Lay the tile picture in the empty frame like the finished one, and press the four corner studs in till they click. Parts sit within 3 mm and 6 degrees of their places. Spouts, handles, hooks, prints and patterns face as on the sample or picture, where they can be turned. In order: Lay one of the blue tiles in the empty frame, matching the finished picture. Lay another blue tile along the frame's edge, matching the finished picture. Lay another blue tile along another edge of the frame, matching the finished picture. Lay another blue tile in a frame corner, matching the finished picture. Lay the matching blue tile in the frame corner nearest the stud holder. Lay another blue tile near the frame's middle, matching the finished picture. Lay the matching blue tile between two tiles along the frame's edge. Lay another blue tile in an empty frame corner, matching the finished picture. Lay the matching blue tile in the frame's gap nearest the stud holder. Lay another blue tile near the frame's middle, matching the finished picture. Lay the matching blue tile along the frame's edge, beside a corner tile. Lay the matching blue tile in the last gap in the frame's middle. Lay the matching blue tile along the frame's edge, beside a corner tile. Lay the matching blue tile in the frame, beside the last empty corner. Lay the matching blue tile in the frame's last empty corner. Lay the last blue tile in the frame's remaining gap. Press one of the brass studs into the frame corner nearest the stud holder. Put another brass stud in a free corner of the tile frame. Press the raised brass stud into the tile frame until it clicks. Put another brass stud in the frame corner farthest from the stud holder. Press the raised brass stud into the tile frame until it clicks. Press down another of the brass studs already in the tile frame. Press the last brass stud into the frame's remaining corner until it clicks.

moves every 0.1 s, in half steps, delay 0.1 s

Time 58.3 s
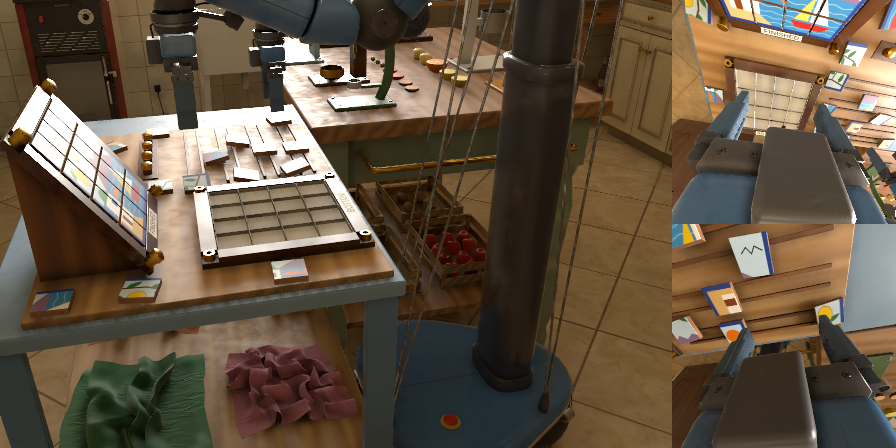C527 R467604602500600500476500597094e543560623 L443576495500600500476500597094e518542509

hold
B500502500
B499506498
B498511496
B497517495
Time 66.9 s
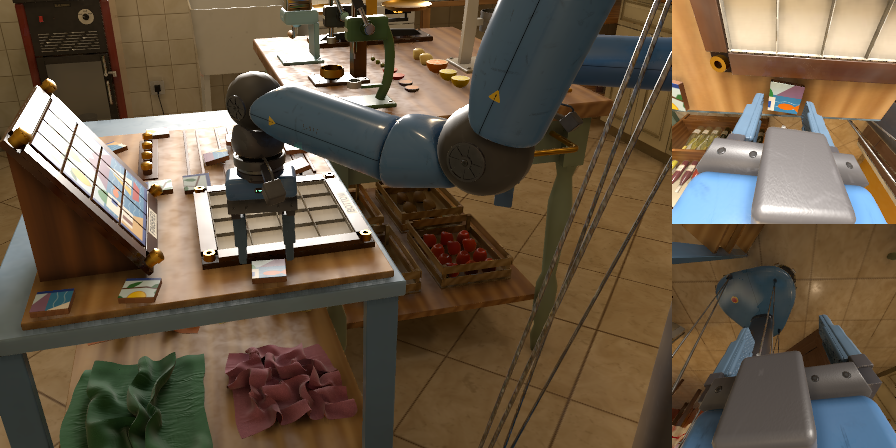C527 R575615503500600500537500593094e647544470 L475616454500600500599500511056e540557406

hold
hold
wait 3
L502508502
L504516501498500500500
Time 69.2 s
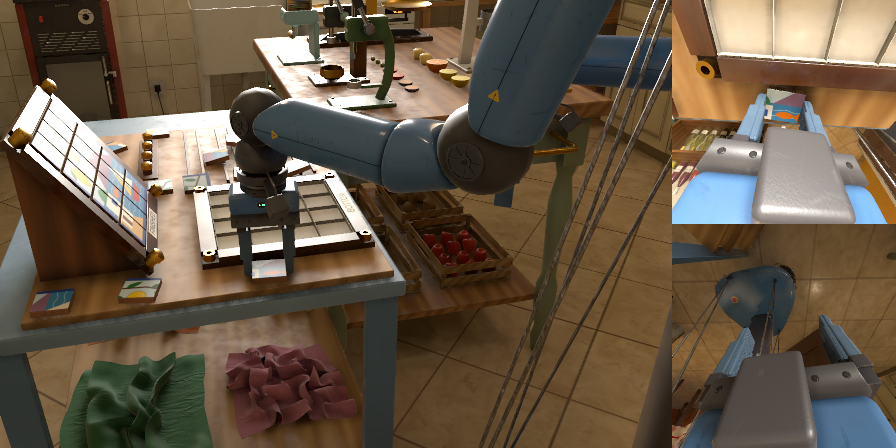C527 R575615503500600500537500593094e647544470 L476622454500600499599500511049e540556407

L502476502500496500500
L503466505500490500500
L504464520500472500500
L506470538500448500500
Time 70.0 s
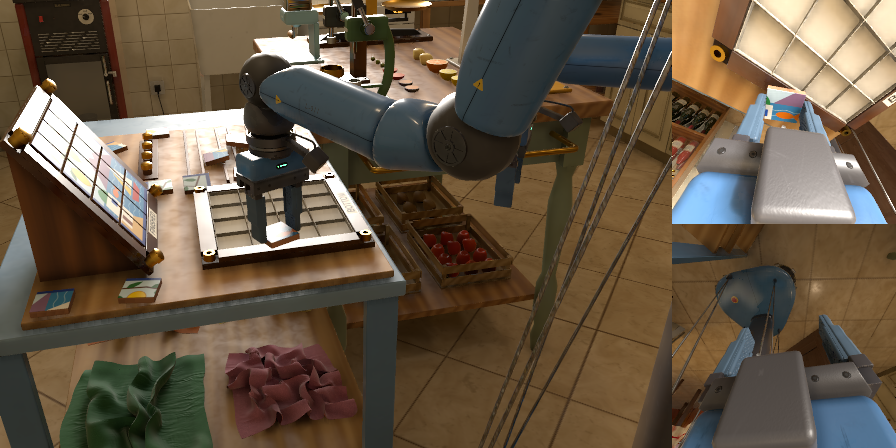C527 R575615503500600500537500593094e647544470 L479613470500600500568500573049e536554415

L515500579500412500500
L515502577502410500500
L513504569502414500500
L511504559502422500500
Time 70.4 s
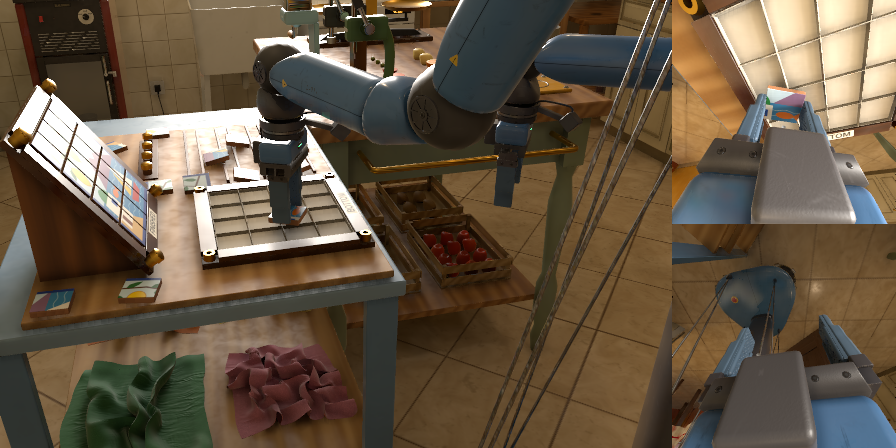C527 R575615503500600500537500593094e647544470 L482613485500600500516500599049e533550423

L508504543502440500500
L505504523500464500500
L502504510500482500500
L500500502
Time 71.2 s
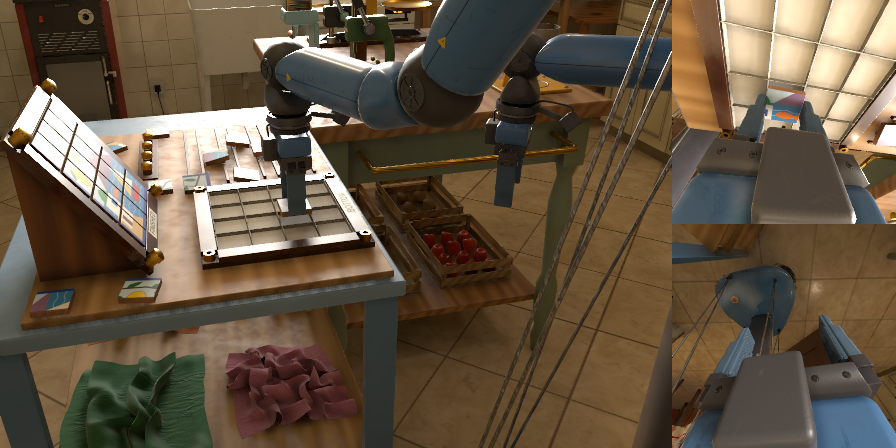C527 R575614503500600500537500593094e647544470 L483614493500600500476500597049e531546430

L500514500
L500516498
L500516500
L500514500
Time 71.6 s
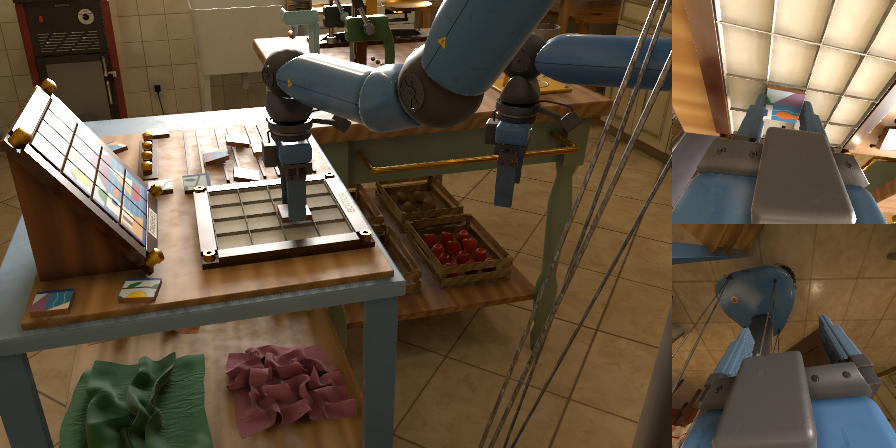C527 R575615503500600500537500593094e647544470 L483618493500600500476500597049e531546430

L500508500
hold
hold
hold
L500500500500500500510
L500500500500500500507
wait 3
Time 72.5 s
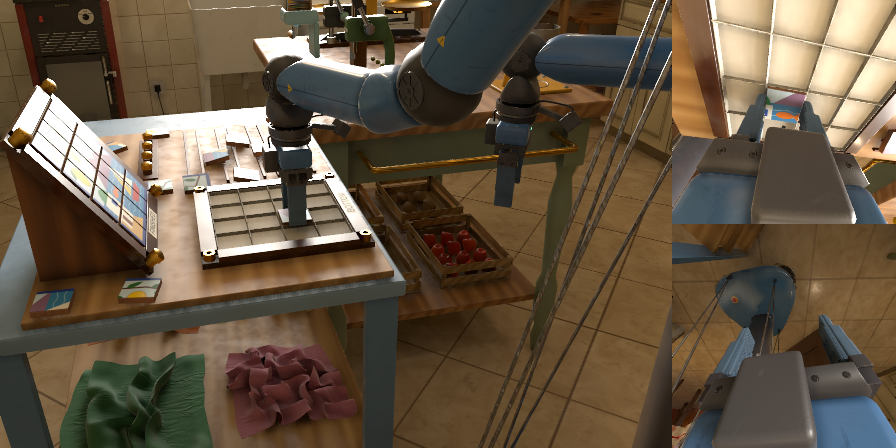C527 R575615503500600500537500593094e647544470 L483619493500600500476500597049e531546430

hold
hold
hold
L500496500
L500492500
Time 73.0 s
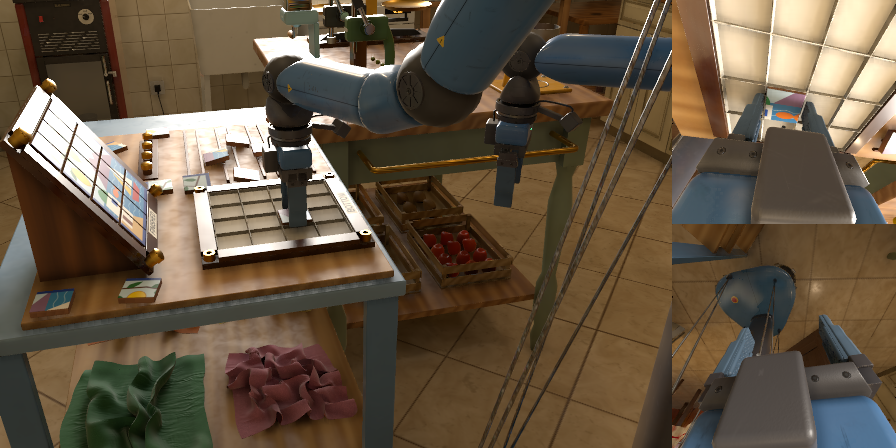C527 R575615503500600500537500593094e647544470 L483619493500600500476500597056e531546430

L499486496500502502500
L495482489498508502500
L484482473498524502500
L468484450499546506500
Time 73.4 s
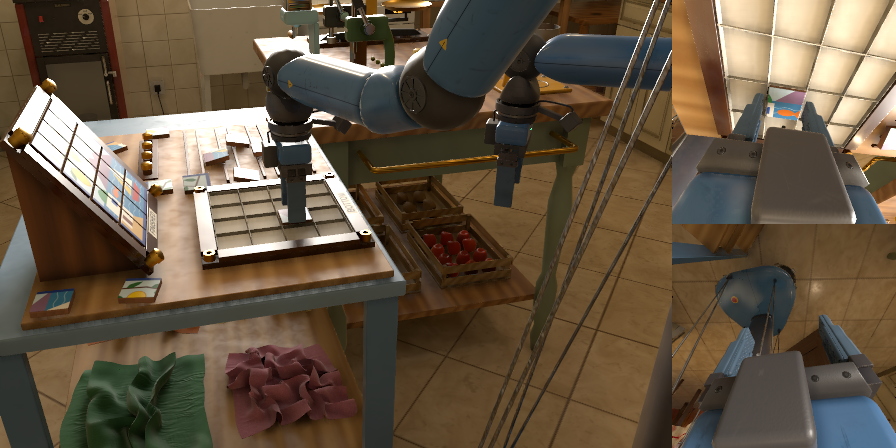C527 R575615503500600500537500593094e647544470 L482616491498600500482500598056e532547428

L455490426500564508500
L440496407502572510500
L432500398503576512500
L428500397505578511500
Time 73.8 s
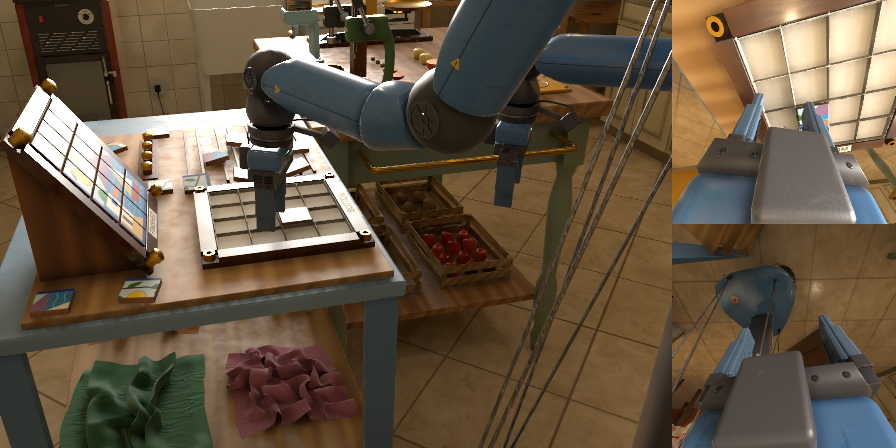C527 R575615503500600500537500593094e647544470 L471614474493600503530499595056e534553415

L425500402504578509500
L420500407506578509500
L412500417508580508500
L402502430508578508500
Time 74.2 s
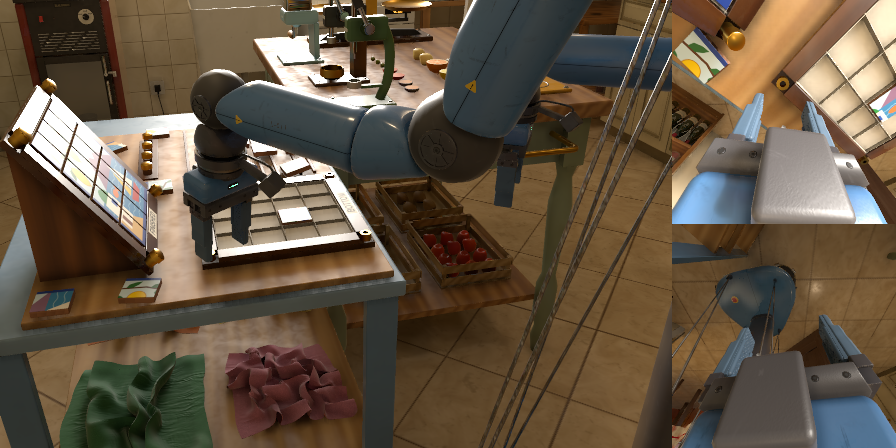C527 R575614503500600500537500593094e647544470 L456614455490599512573499568056e531554408

L406502445510574506500
L415502468509570504500
L437502483507554503500
R500500502 L464500494502532502500
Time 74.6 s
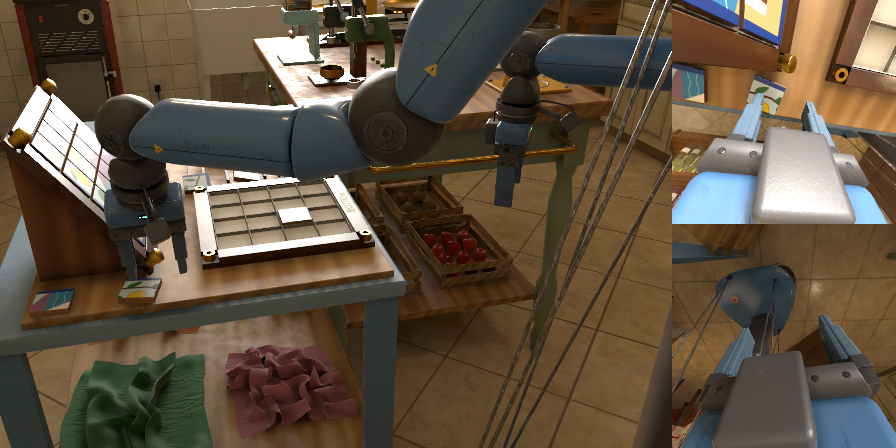C527 R575614503500600500537500593094e647544470 L434615443498597525599499513056e510543406

L485500499500516502500
hold
hold
hold
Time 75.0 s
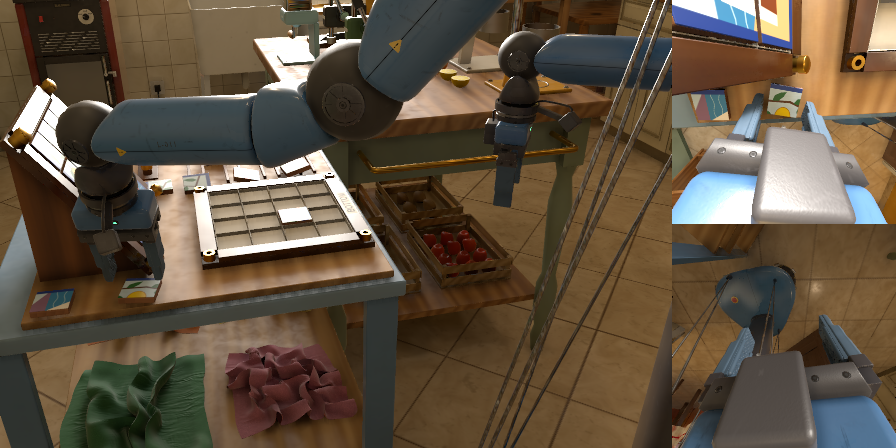C527 R575615503500600500537500593094e646545470 L431615442500597526600500502056e506541406

hold
hold
hold
L498500500
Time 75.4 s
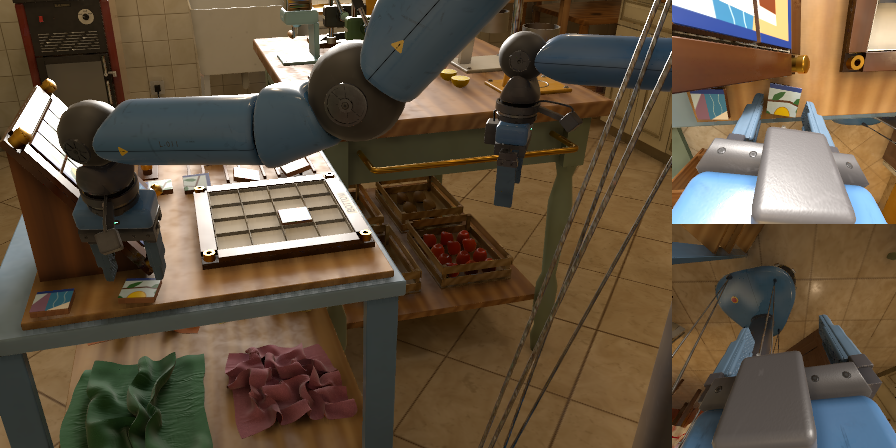C527 R575615503500600500537500593094e646545470 L431615442500597526600500502056e507541406

L498500500
hold
hold
L502510500
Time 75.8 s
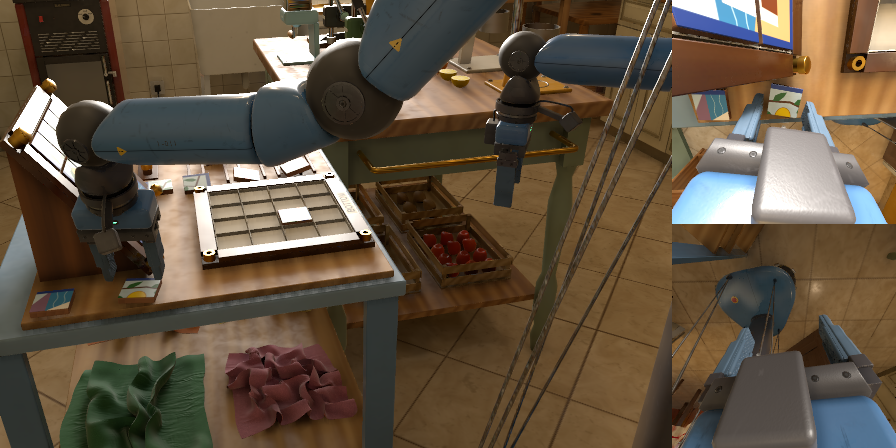C527 R575615503500600500537500593094e646545470 L431615442500597526600500502056e506541406

L506518501
L504522501
L502522500
L500516500
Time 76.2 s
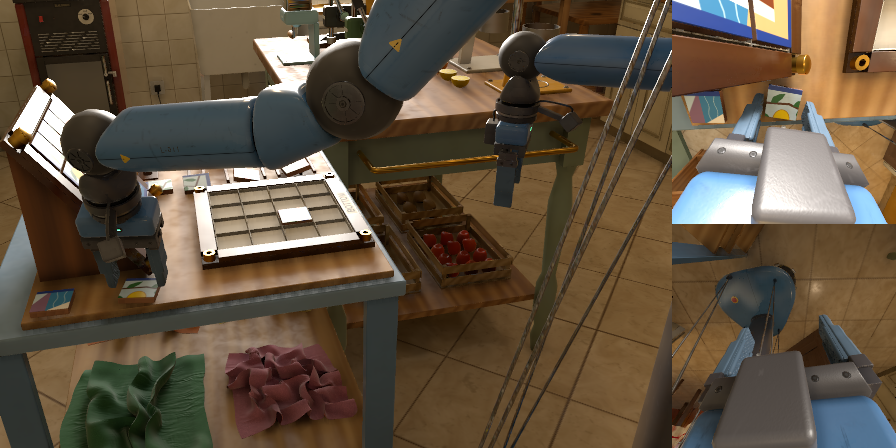C527 R575615503500600500537500593094e646545470 L431619442500597526600500502056e505540407

L500510500
hold
hold
hold
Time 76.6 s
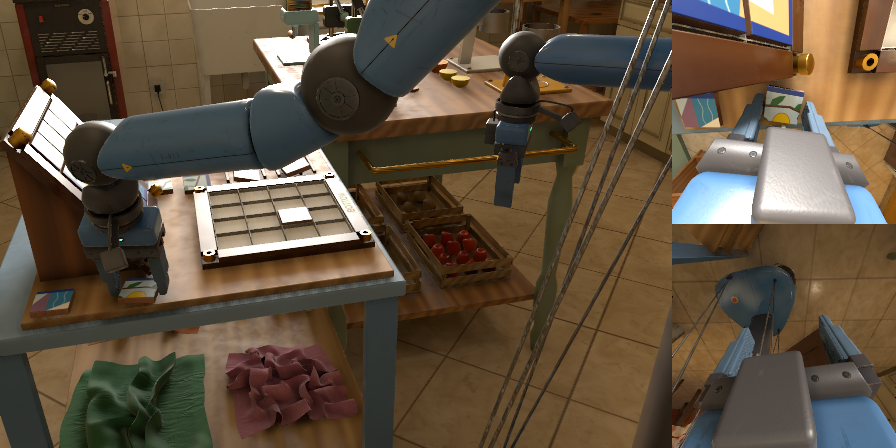C527 R575615503500600500537500593094e646544470 L431621442500597526600500502056e505540407

hold
hold
L502498500
hold
hold
hold
L500500500500500500490
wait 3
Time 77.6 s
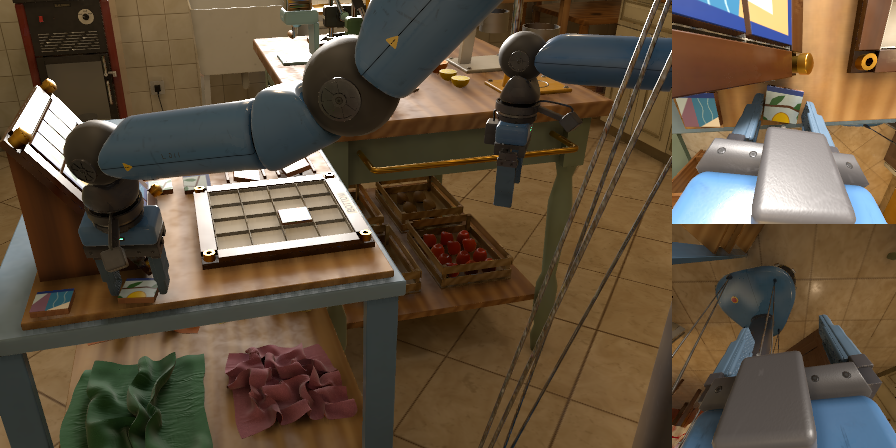C527 R575615503500600500537500593094e646545470 L432621442500597526600500502056e505540407

hold
hold
L500494500
L502486500500500500496
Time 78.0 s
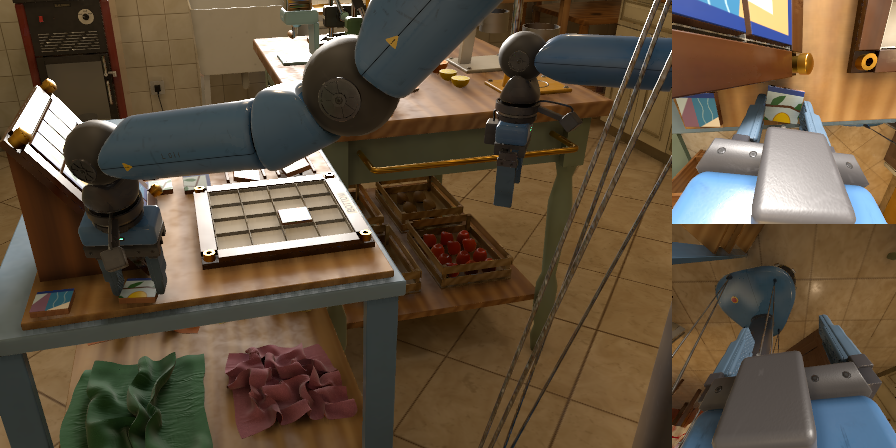C527 R575615503500600500537500593094e646545470 L432621442500597526600500502049e505540407

L503478497500496500500
L511470495500490500500
L527468494500474500500
L554476492500450500500
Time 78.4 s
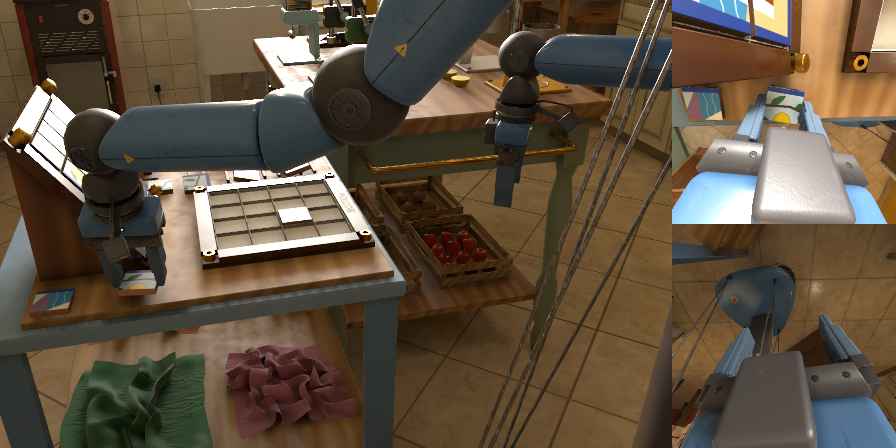C527 R575615503500600500537500593094e646545470 L433615442498597526600500509049e512545405

L572484502500432500500
L581492533500422500500
L579498562500418500500
L560500587500418500500
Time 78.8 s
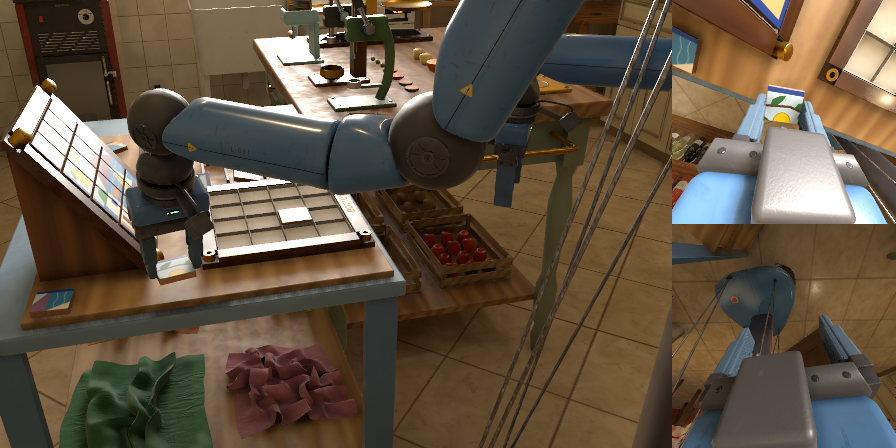C527 R575614503500600500537500593094e646545470 L449612446485597521582500558049e534555404

L535502603502418500500
L519502611502416500500
L509502613502416500500
L505502605502418500500
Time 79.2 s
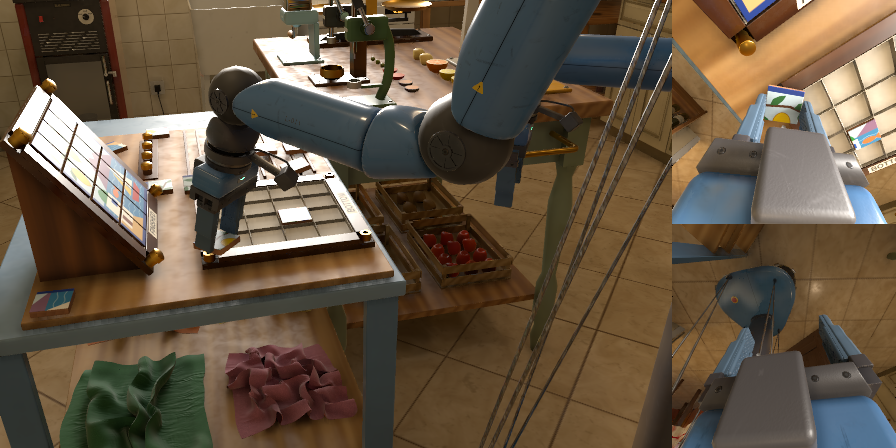C527 R575615503500600500537500593094e647545470 L456613465476597510539501592049e534554411

L504502591502420500500
L502500563502438500500
L502500534502464500500
L501500514502484500500
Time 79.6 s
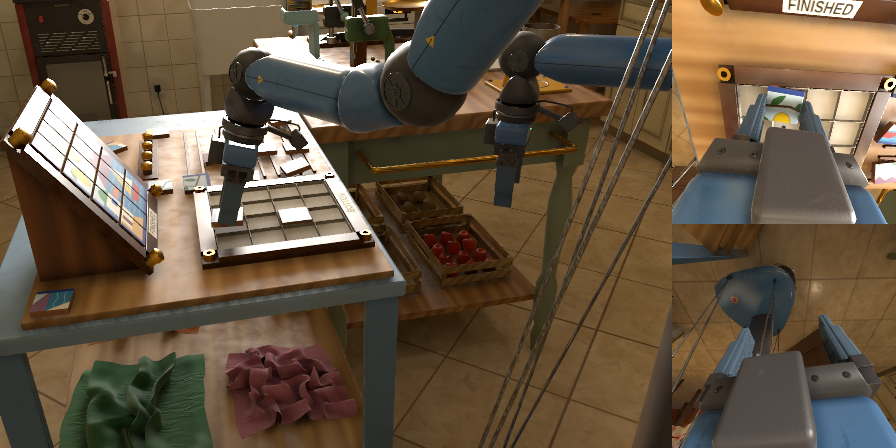C527 R575615504500600500537500593094e647544470 L457613486475597495481500598049e525543431

L498498502500494500500
L500498498500498500500
hold
hold
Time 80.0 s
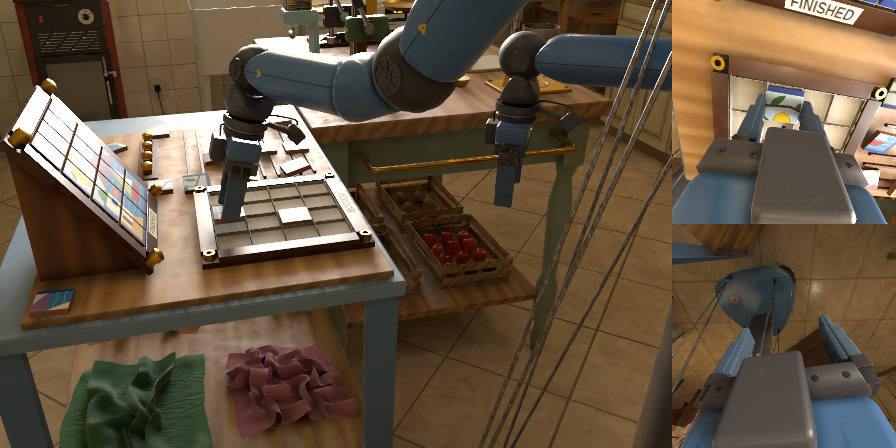C527 R575615503500600500537500593094e646544470 L457613487475597494476500597049e524542432

L500504502
L502512500
L502516500
L502518500
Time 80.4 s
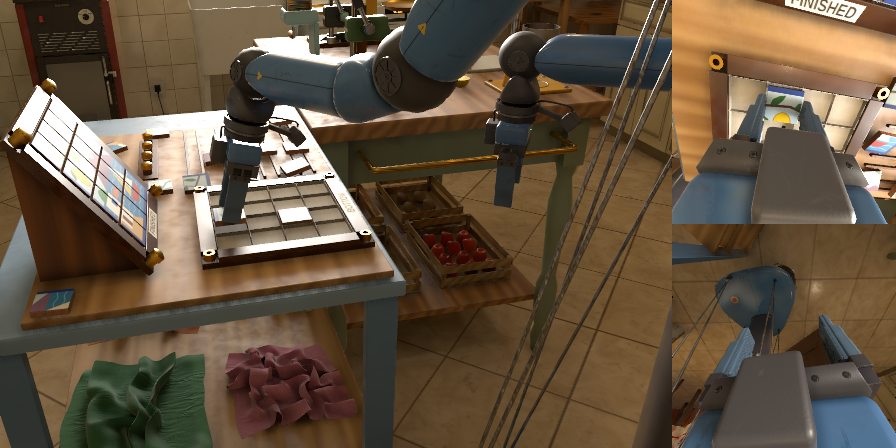C527 R575615503500600500537500593094e646545470 L457615487475597494476500597049e524542432

L500514500
L500510500
hold
hold
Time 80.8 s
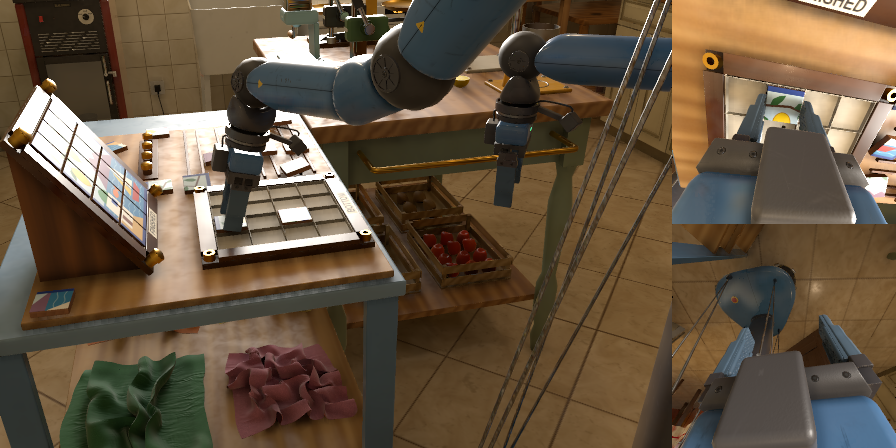C527 R575615503500600500537500593094e646544470 L457618487475597494477500597049e524542432

L500500500500500500510
L500500500500500500507
hold
hold
hold
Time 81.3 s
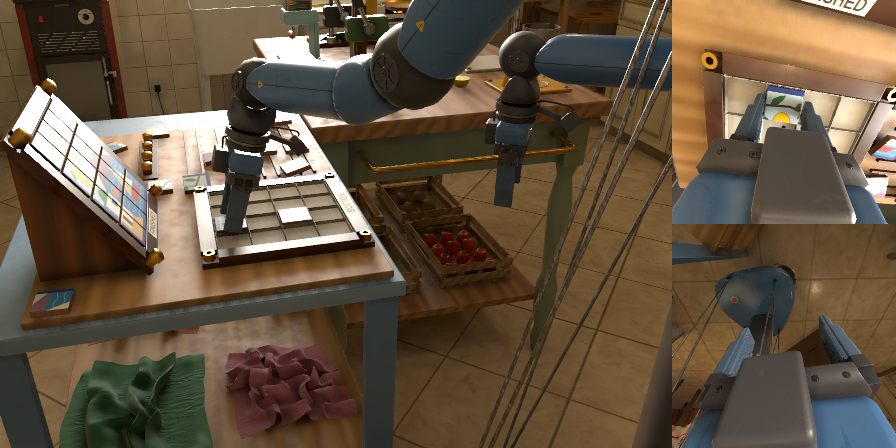C527 R575615503500600500537500593094e646545470 L457618487475597494477500597056e523541433

L500498500
L500492500
L499486496500502500500
L498482490500508500500
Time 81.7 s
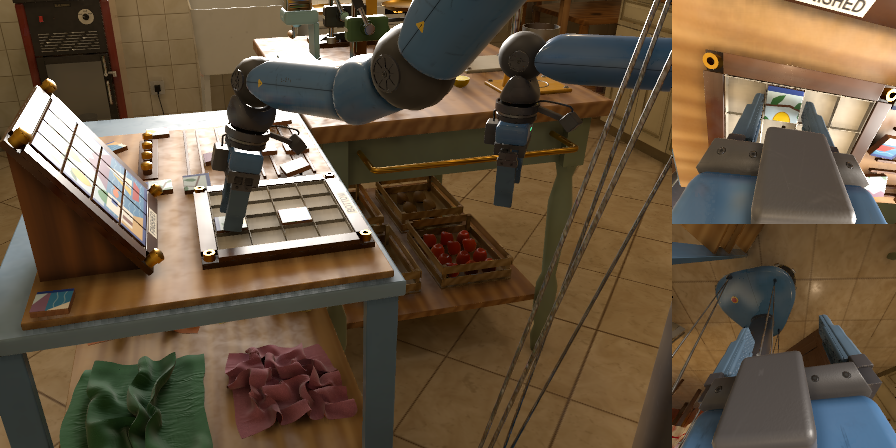C527 R575615503500600500537500593094e646545470 L457617487475597494477500597056e524542432

L493482471500520500500
L484480448500536500500
L473472426500550500500
L462462410500558500500
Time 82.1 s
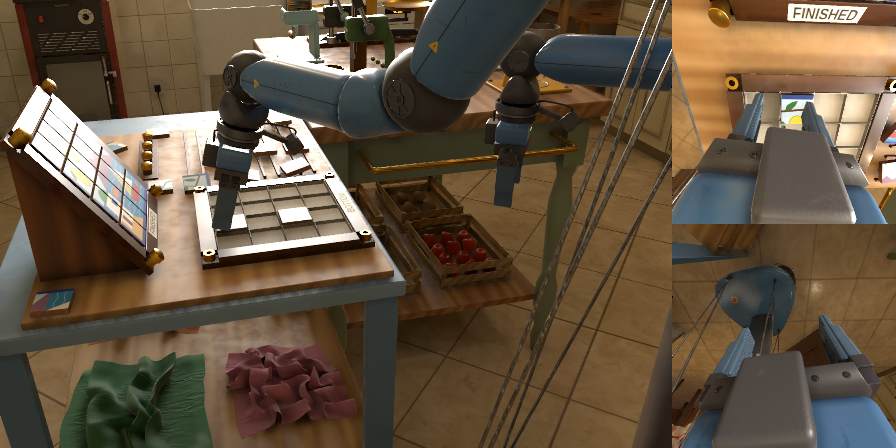C527 R575615503500600500537500593094e646545470 L454612476474597501503500600056e527549422

L452450404500560500500
L442440406500560500500
L434432414498560500500
L425428420498562500500
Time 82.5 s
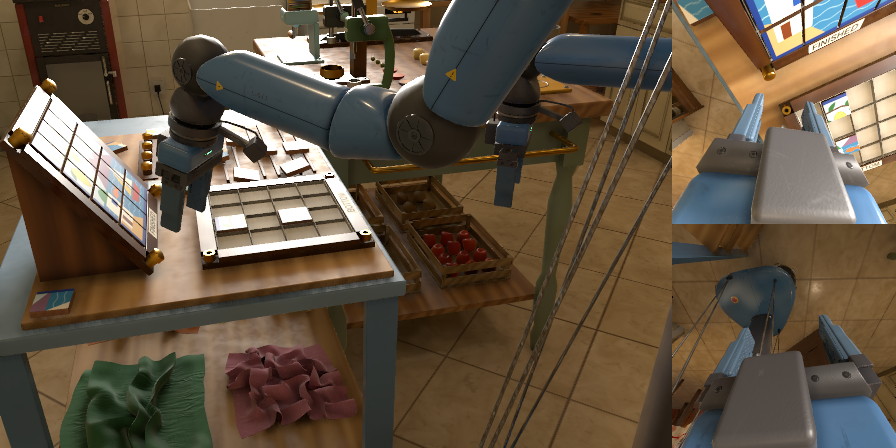C527 R575614503500600500537500593094e646545470 L441599456477597513547499588056e525551411

L416428428498562500500
L410432436498560500500
L404438446498560500500
L402446454500560500500
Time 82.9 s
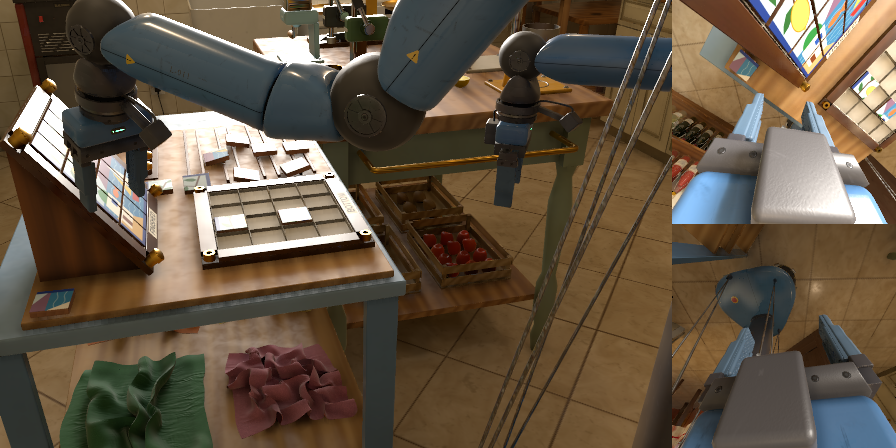C527 R575615503500600500537500593094e646544470 L422584441485597521581500558056e506541407

L408462465500558500500
L423478476498554500500
L446488486498540500500
L472494494500522502500
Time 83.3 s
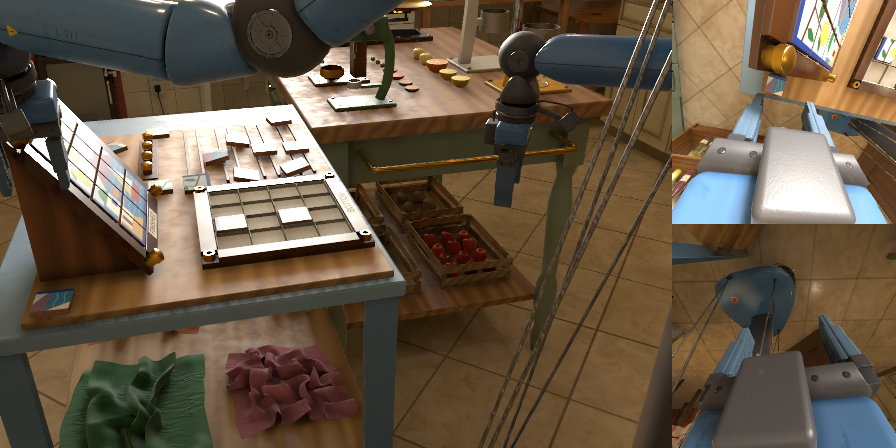C527 R575615503500600500537500593094e646544470 L404578435495597525597499523056e486520406

L489498498500510502500
hold
hold
hold
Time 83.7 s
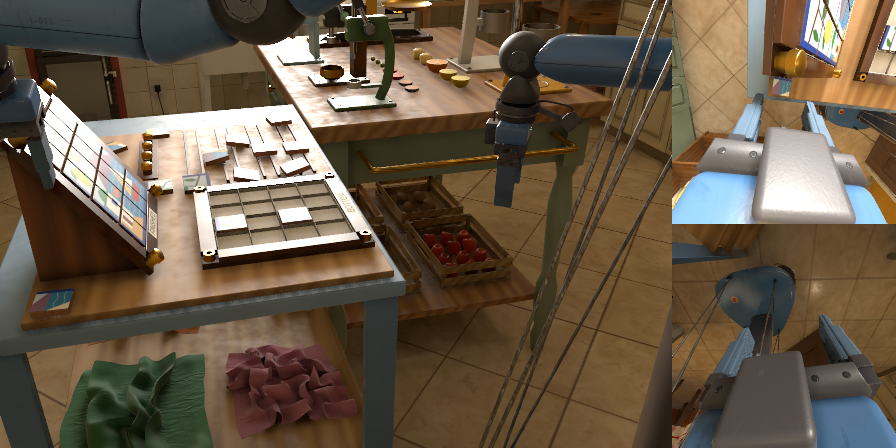C527 R575615503500600500537500593094e646544470 L403578435495597525598500518056e484517406

hold
hold
L500500500
L500500500
hold
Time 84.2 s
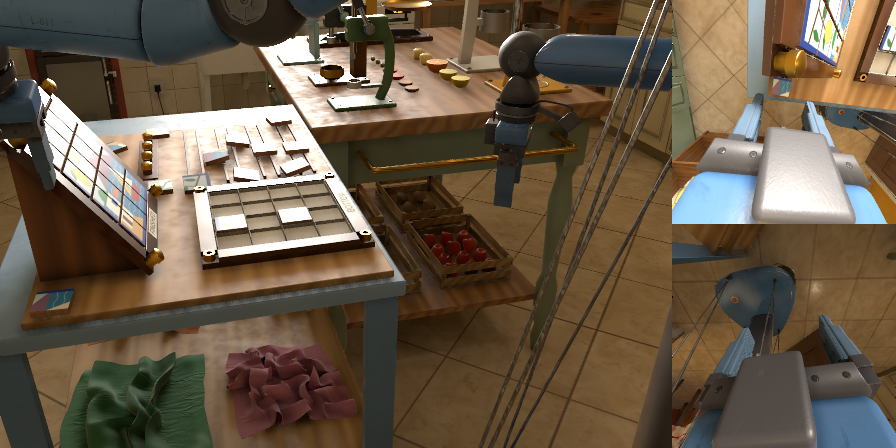C527 R575615503500600500537500593094e646545470 L403578435495597525598500518056e484517406

hold
hold
R500506500e500508502 L500508500e498506500
R500520500e500520502 L500520500e498518500
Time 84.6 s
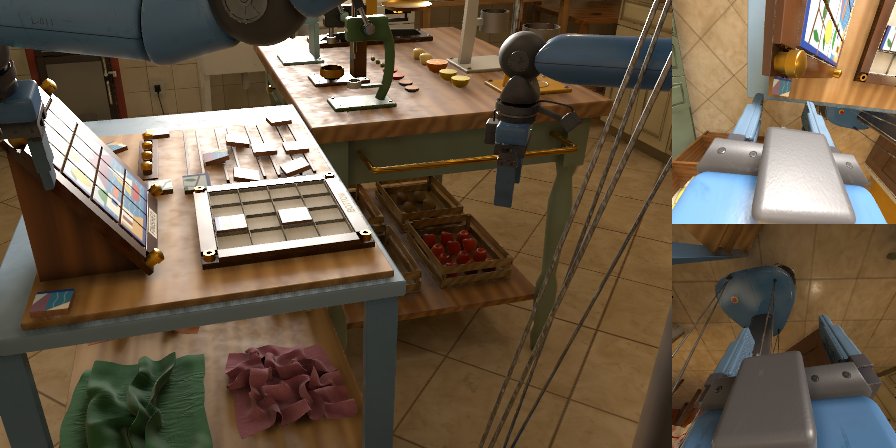C527 R575615503500600500537500593094e646545470 L403579435495597525598500518056e484518406

R500532500e500532502 L500532500e500532500
R500542500e500538502 L500542500e500538500
R500548500e500540502 L500550500e498538500
R500544500e500540500 L500544500e498538500
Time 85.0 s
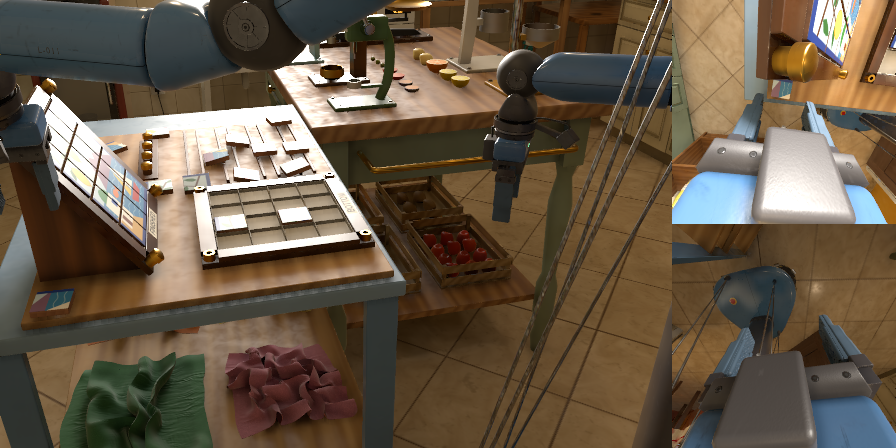C527 R575624503500600500537500593094e646553470 L403588435495597525598500518056e484525406

R500540500e500540500 L500538500e500540500
R502538500e500540500 L500538500e500540500
R502538500e502540500 L502538500e500540500
R500540500e500540500 L502538500e500540500
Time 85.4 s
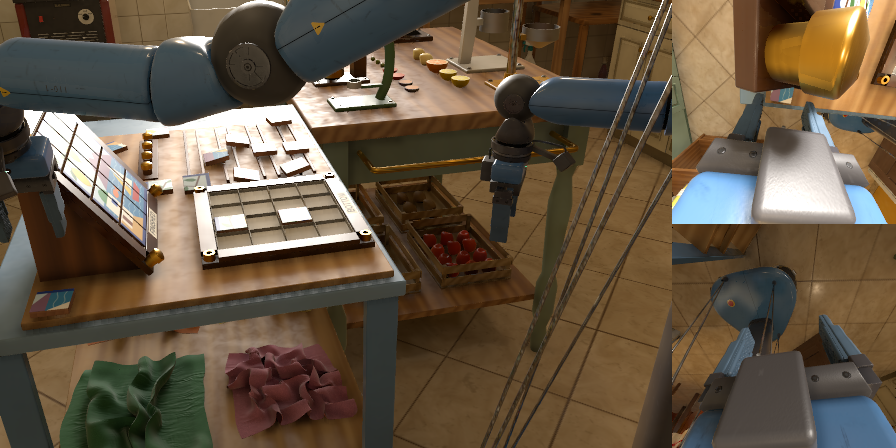C527 R575633503500600500537500593094e646562470 L403597435495597525598500518056e484534406

R500540500e500540502 L500540500e500538500
R500538500e500540500 L500540500e498538500
R500536500e502538500 L500536500e500538500
R500536500e500538500 L500536500e500538500
